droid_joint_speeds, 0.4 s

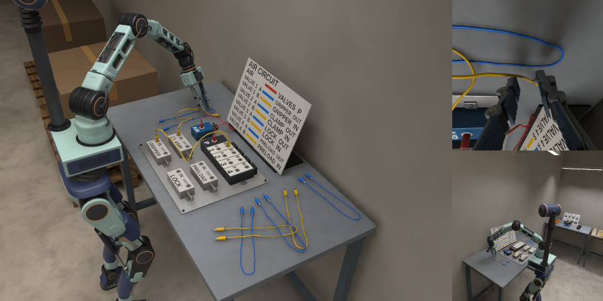R joints -36 53 -8 80 -26 53 -68, 588 187 48, 19 -40 -89, 90 43 0, 28. Torso joints 413. Base. Camera -188 -1448 1161, 38 70 -61, 88 -48 1

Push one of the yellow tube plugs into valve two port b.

[-0.49, -0.09, -0.44, 0.62, -0.75, -0.57, 0.28, 0.80, 0.000, 0.000, 0.000, 0.000]
